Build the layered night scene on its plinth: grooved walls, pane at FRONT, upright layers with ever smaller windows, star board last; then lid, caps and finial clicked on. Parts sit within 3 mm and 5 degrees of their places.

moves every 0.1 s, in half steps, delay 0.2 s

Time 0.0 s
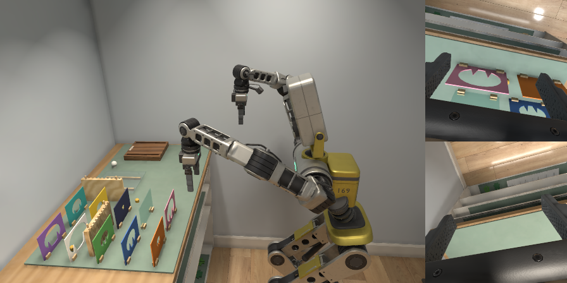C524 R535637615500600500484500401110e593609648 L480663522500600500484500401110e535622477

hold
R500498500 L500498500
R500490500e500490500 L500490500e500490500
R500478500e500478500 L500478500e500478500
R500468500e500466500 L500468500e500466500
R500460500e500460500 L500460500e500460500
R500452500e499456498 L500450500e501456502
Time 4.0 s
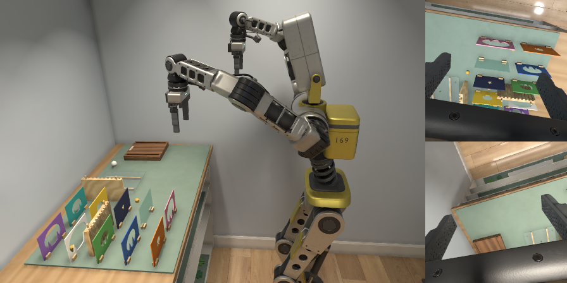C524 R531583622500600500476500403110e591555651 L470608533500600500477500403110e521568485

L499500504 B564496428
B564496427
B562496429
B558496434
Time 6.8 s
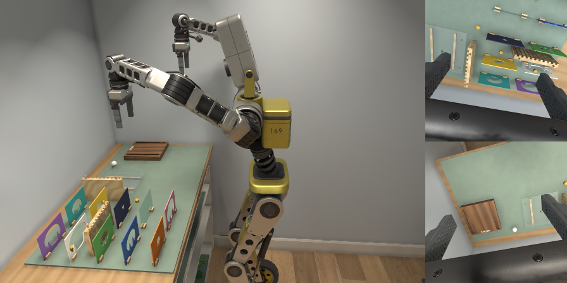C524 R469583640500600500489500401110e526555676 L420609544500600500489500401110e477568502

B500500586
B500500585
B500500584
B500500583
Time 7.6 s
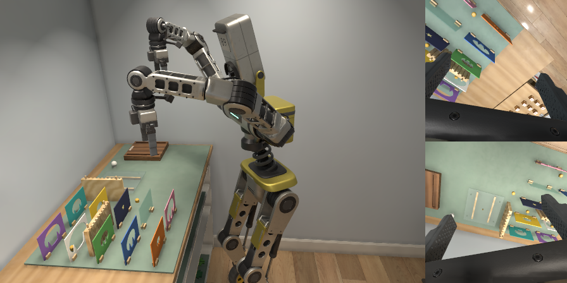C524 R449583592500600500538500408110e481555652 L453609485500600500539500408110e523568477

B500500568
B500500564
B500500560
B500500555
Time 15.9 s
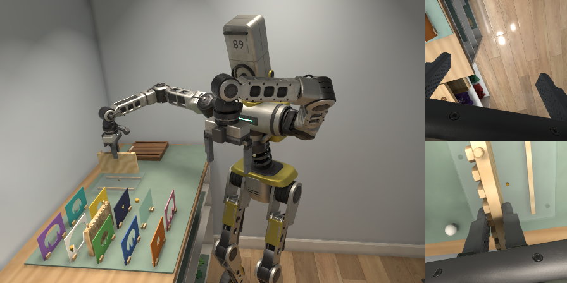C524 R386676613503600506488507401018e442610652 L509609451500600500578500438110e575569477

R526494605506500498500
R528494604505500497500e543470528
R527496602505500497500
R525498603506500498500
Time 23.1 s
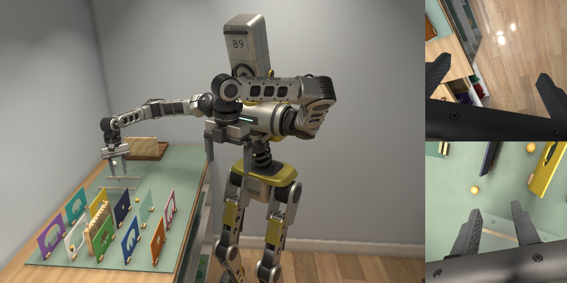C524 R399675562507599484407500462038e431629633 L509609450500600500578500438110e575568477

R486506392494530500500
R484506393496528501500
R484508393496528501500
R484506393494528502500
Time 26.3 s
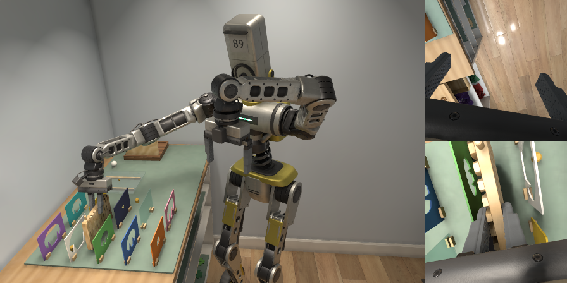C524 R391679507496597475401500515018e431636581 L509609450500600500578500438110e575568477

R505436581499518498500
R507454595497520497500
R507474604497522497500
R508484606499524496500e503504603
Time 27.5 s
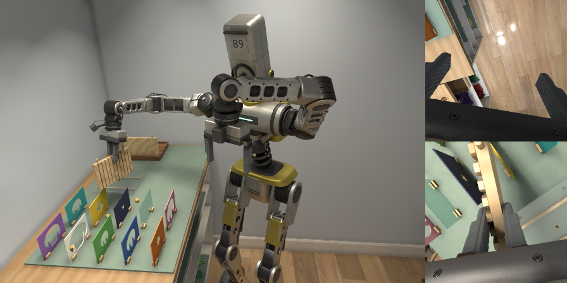C524 R395657566489596475417505556018e433622639 L509609450500600500578500438110e575568477

R506488608499524498500e576404560
R506488608499522496500
R506488608499522496500
R509490610499524498500
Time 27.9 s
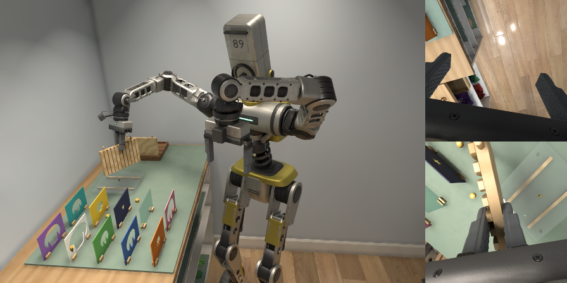C524 R397655589486596476428507569018e448598656 L509609450500600500578500438110e575568477

R508490608499524498500
R508490608499522498500
R508490608499522498500
R508490608499524498500
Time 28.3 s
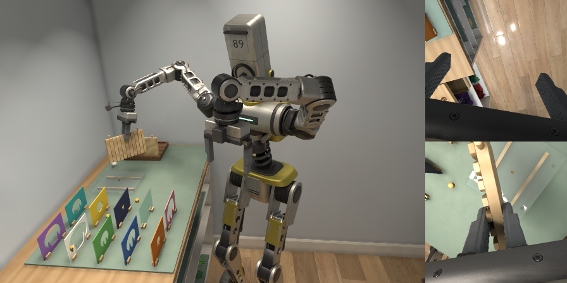C524 R399653615484596477443510582018e467587666 L509609450500600500578500438110e575568477

R508488608499524498500
R508488608499524498500e546504517
R508490608499522496500
R508490608499522496500
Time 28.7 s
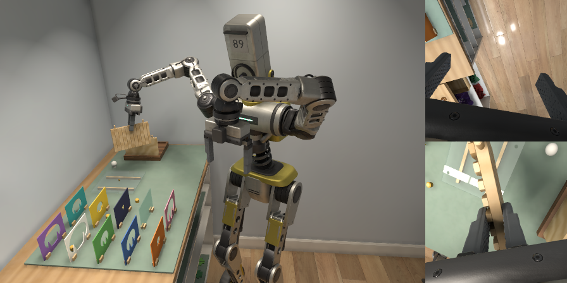C524 R400651635481596479456511589018e477585668 L509609450500600500578500438110e575568477

R508490608499524498500
R509490605499524498500
R510490607499524498500
R508490608499522498500
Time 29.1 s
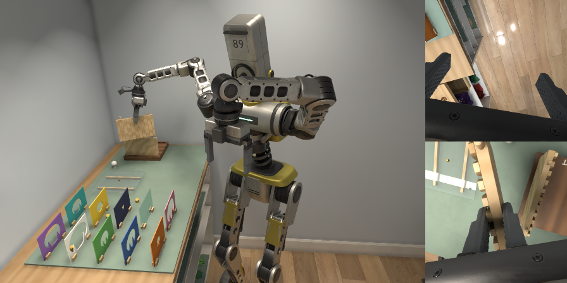C524 R402649658480596481473513595018e484586671 L509609450500600500578500438110e575568477

R508490608499522498500
R508490606499524498500
R508492606499524498500
R508498606499522498500
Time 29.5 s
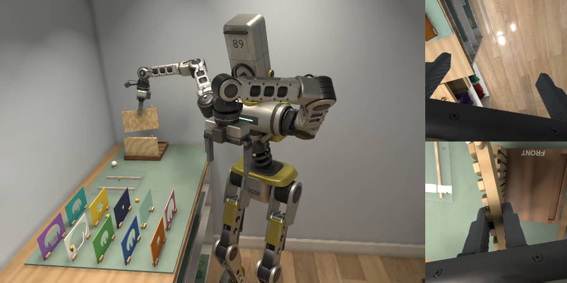C524 R404647681479596484489514598018e486588672 L509609451500600500578500438110e575568477

R509512603499522498500
R507526595499522498500
R506546577499518498500
R505564557500512500500
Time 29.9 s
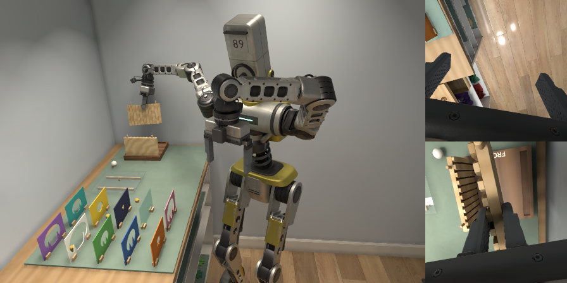C524 R406649706478597486508516598018e478595673 L509609451500600500578500438110e575568477

R501580535502508499500
R506594530
R509598516 L495494514
R517598508
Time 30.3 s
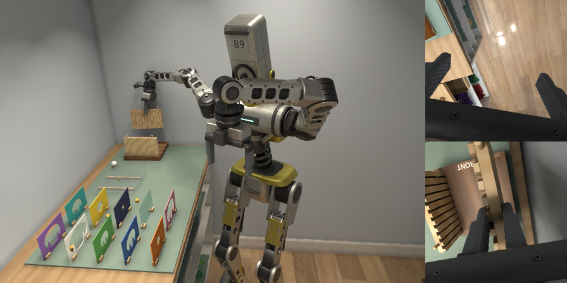C524 R405661712477597496514508599018e475600673 L510609449500600501578500438110e575568477

R497510513498500501500 B500500500
R494478524504506501500 L495486520 B500500501
R498504499494496500500
R499500496 L508492508
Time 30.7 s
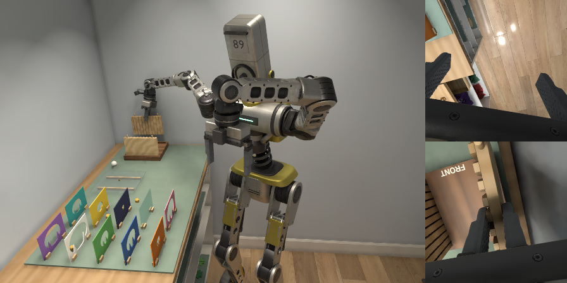C524 R405670715478597505518499598018e475603673 L509609450500600500578500438110e575568477

R497500503 L501496504
R501500502 L501502498
R500502494497498497500
R502508483503496495500
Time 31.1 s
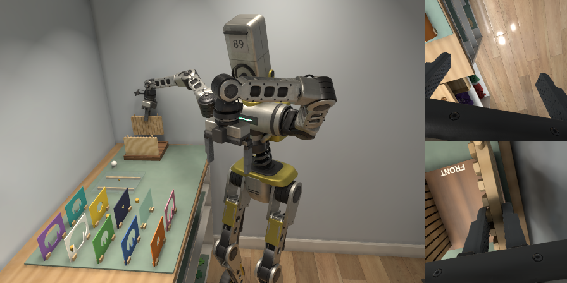C524 R404670715476597503517501599018e476602674 L509609450500600500578500437110e575568477

R501520471511496495500 L500500500
R505532472519496495500
R506536478517496495500
R505530486512496497500
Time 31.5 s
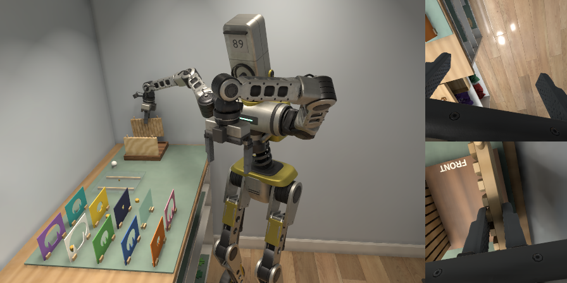C524 R405673711480598507514496599018e477600674 L510609450500600500578500438110e575568477

R505518495 L498500501
R504506499502500499500
hold
R500498500
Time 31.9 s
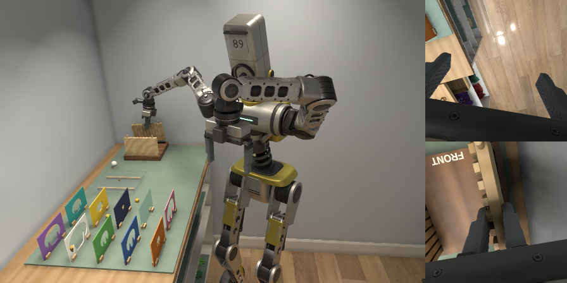C524 R406679708481597514512488599018e477598673 L510609450500600500578500438110e575568477

hold
hold
hold
R498498501
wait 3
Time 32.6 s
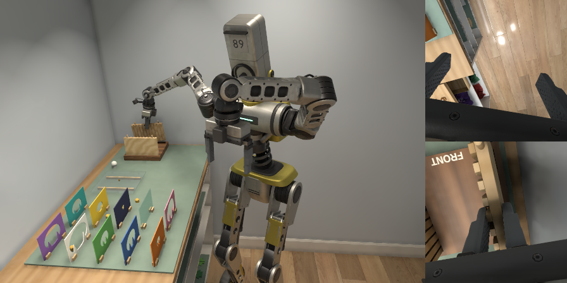C524 R405678708482597514512488598018e477597673 L510609450500600500578500438110e575568477

R500498500504500499500
R502500499
R502500499504500501500 L500500500
R502502499504502501500
R502508499
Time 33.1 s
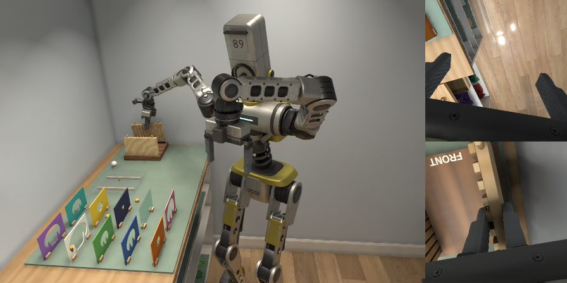C524 R405679708482597516512486598018e476597673 L510609450500600500578500438110e575568477

R502516499502500499500
R500514500
R500508500
R499504498
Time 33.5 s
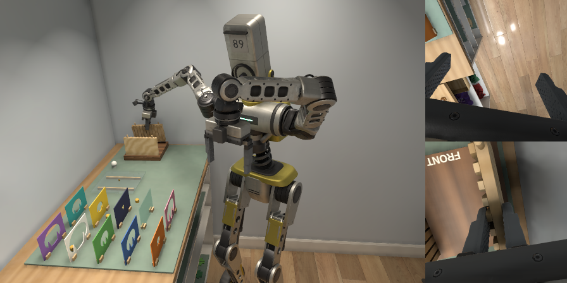C524 R406681708482597518513484598018e476597672 L510609450500600500578500438110e575568477

hold
R499500498498500499500
R500502500494500500500
R499502502490500501500
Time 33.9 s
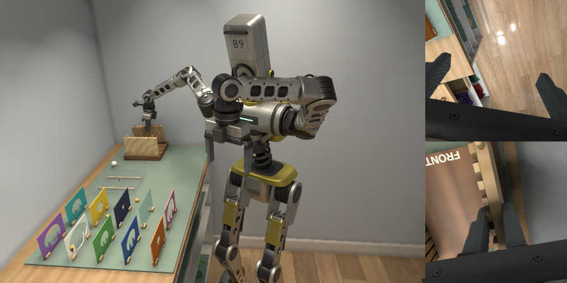C524 R406682708482597519513484598018e476597672 L510609450500600500578500438110e575568477

R498502507488500501500
R498502507488500501500
R497504505490500503500
R499504504491500505500
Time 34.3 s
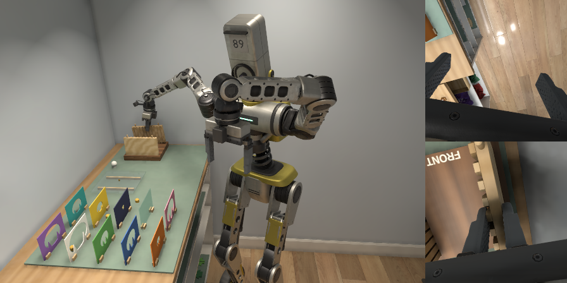C524 R406682709482597513514490599018e476600673 L510609451500600500578500438110e575568477

R503506503493500506500
R505506503494500508500
R505506503493500506500
R504506501495500503500
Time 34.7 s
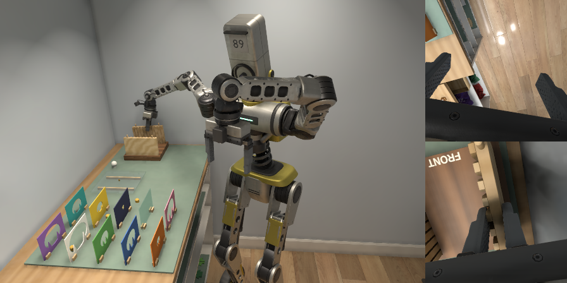C524 R406683710479598507514496599018e476604674 L510609450500600500578500438110e575568477

R504504501499500502500
R502504499
hold
hold
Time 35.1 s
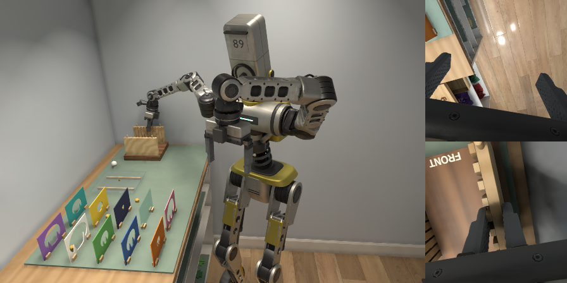C524 R407684711475597504514499599018e479605675 L510609450500600500578500438110e575568477

R500500500500500500500
hold
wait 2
R500500500500500500520
hold
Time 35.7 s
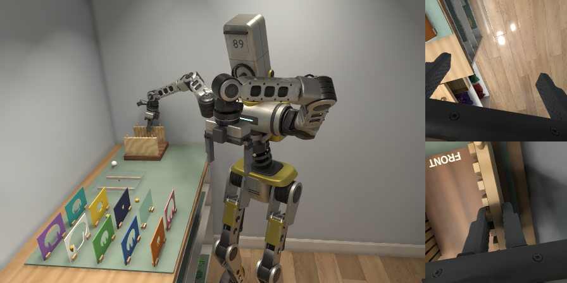C524 R407684711475597504514499599018e479605675 L510609450500600500578500438110e575568477

hold
hold
R501494502
R501476502
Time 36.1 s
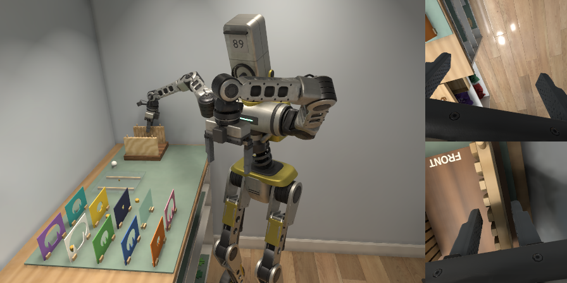C524 R407684711475597504514499599038e479605675 L510609450500600500578500438110e575568477

R499454498
R495434489500498500500
R489434468498492501500
R479454435499484502500
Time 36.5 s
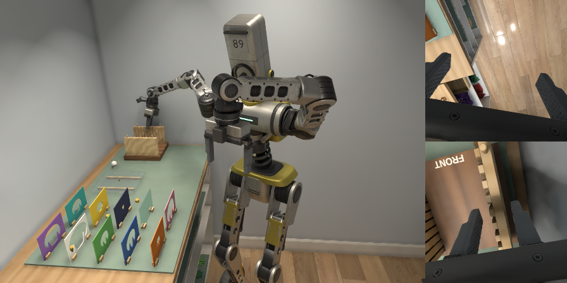C524 R407678711475597504514499599038e480602675 L510609450500600500578500438110e575568477

R469478407499478504488
R468492397499476504500
R470500396499476504500e499488496
R470502394500476506500
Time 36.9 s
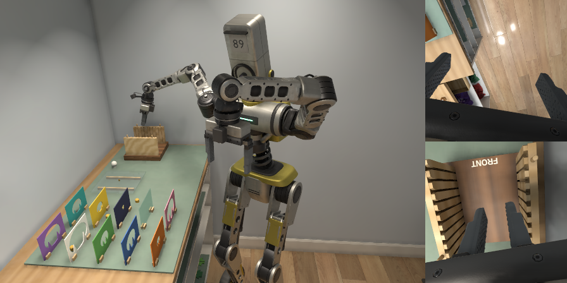C524 R402669695473596501501500600026e482594673 L510609450500600500578500438110e575568477

R470504394498474507500
R475504393497474505500
R479504392497474503500
R484504393497474503500
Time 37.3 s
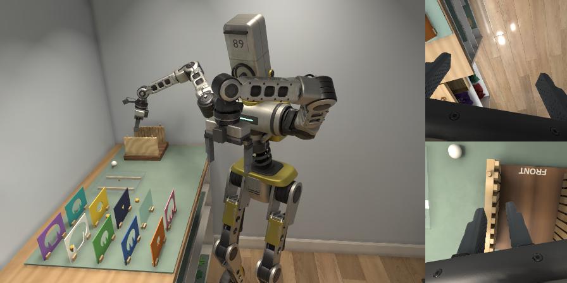C524 R395669673469595495483500599026e480592672 L510609450500600500578500438110e575568477

R488504392497476505500e480500493
R491502390495476505500e480506495
R495502389495474503500
R500502390495474503500
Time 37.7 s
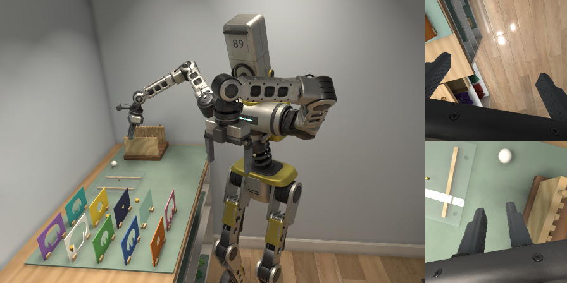C524 R392670649468594487465501594026e475590670 L510609450500600500578500438110e575568477

R504504391497474503500
R507504393497476503500
R508502392495476503500
R514502391495474503500e463518487
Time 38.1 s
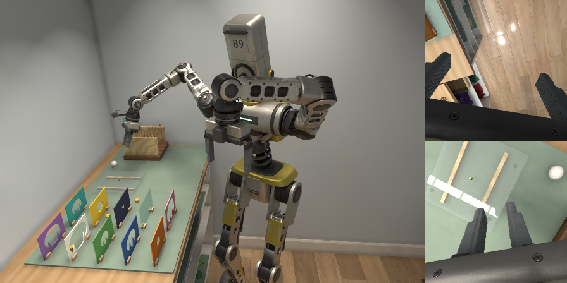C524 R392671626469593478448502585026e469591668 L510609450500600500578500438110e575568477

R519504392497474505500e463522487
R521504393497474505500
R525504394497474503500
R530502395497474503500
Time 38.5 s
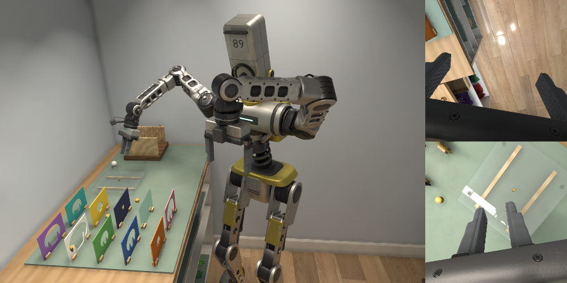C524 R396672602471591470432503574026e461594665 L510609450500600500578500438110e575568477

R532502396495474503500
R537504397495474503500
R539504398497474503500
R544504399497474503500
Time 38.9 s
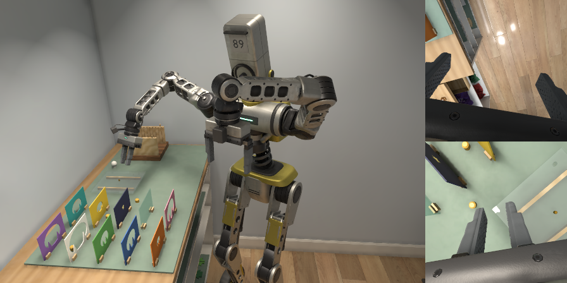C524 R402672580475589463419503559026e452600660 L510609450500600500578500438110e575568477

R546504401495474503500
R551504404495472503500
R555504405495472503500
R558504406494472502500
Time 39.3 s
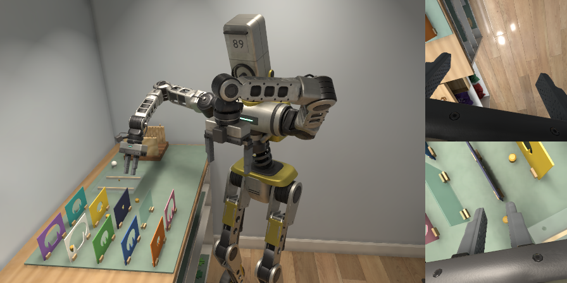C524 R412673558481588456409502542026e442609652 L510609450500600500578500438110e575568477

R557502410494474502500
R552502422497476503500
R543502435497480503500e478532448
R529502455496486501500
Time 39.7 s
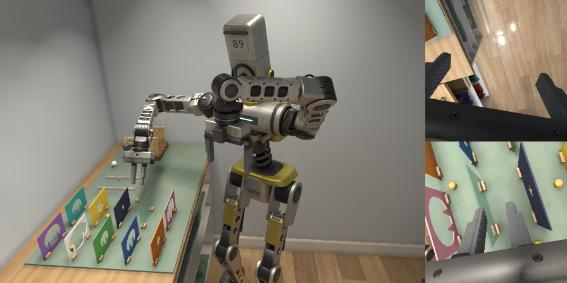C524 R424674539489586450403502523026e434621640 L510609450500600500578500438110e575568477

R518500473498492501500
R507502488500496500500
R501500498
hold
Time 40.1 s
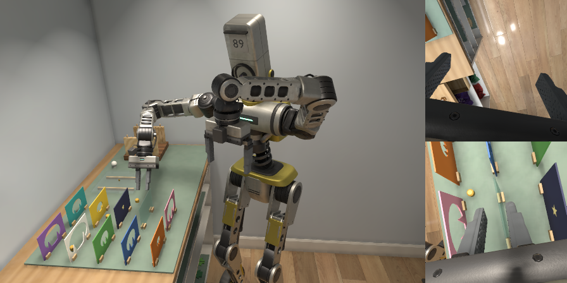C524 R430674530493585448401501514026e430627631 L510609450500600500578500438110e575568477

hold
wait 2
R500502500
hold
hold
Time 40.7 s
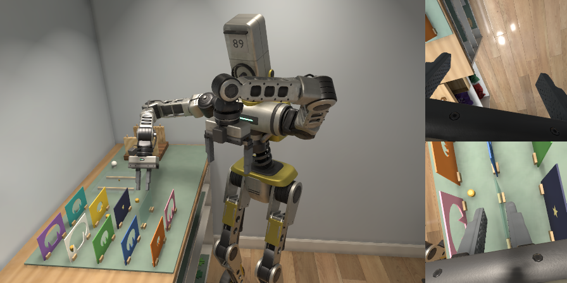C524 R430674530494585448401501514026e430627631 L510609450500600500578500438110e575568477

hold
R500520500502500499500
R499540502
R499554502504500499500
R498558501504500501500
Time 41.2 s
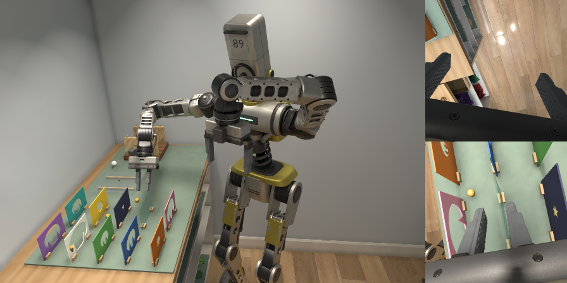C524 R429676530494585448401501514026e430628631 L510609450500600500578500438110e575568477

R498550501
R500536500
R499518502
R500506500
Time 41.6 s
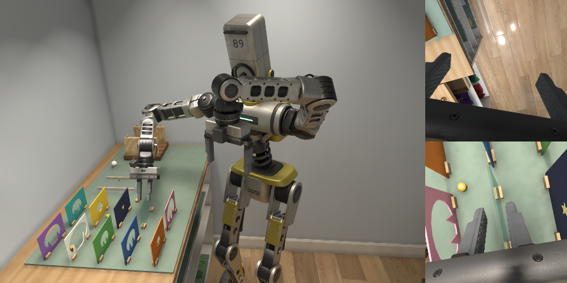C524 R429687530494587450401500514026e430631629 L510609450500600500578500438110e575568477

hold
R500500500500500500474
hold
hold
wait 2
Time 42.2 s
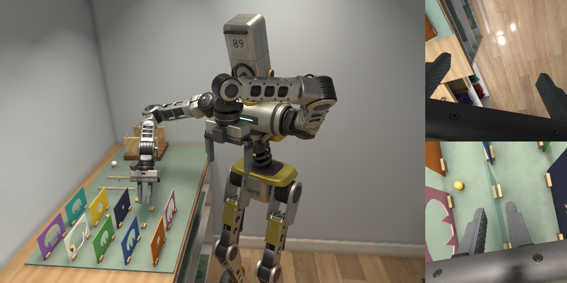C524 R429690530493586450401500514026e430632629 L510609450500600500578500438110e575568477

hold
R500496500
R500480500
R500458500
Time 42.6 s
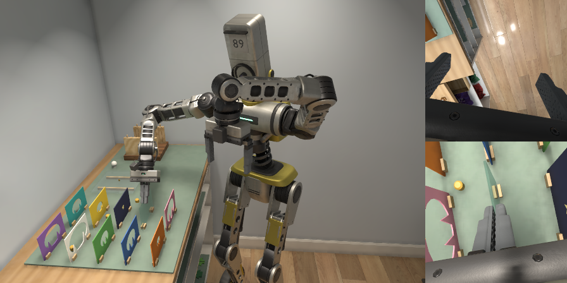C524 R429690530493586450401500514002e430632629 L510609450500600500578500438110e575568477

R498432501500502500500
R493412506500504500500
R482404517500512500500
R467410530500520500500
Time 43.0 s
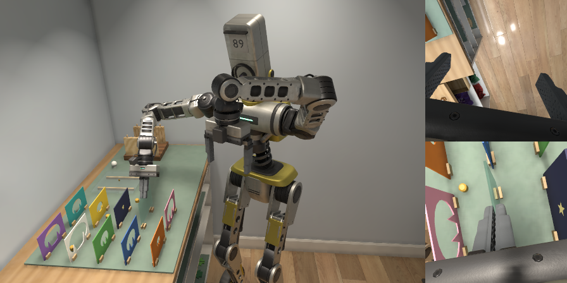C524 R429681530493586450401500514002e430629630 L510609450500600500578500438110e575568477

R453432542500530500500
R444456548500534500500
R441478551498536501500
R442490553498538501500
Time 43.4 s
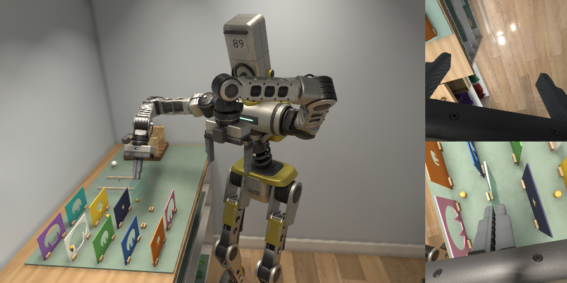C524 R422663536486586452404500528002e431622635 L510609450500600500578500438110e575568477

R442494553500538500500
R444494552500538500500
R445494556500538500500
R447494558501536502500
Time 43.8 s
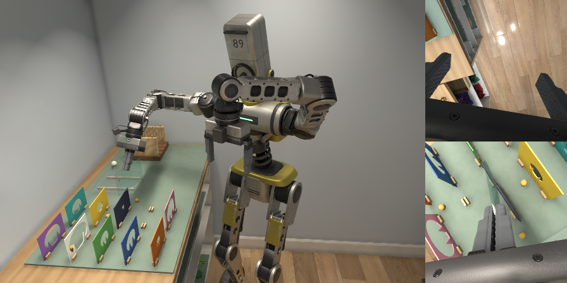C524 R410660548473586457415501553002e435617643 L510609450500600500578500438110e575568477

R448494560501536502500
R450494561500536500500
R452494562500536500500
R455494564501538502500
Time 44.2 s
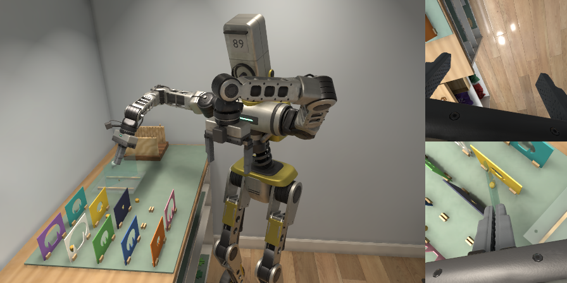C524 R398658560462586466433500574002e439613648 L510609450500600500578500438110e575568477

R455496566501538502500e515490519
R458496567501538502500e515494517
R458494569500536500500
R461494570500536500500
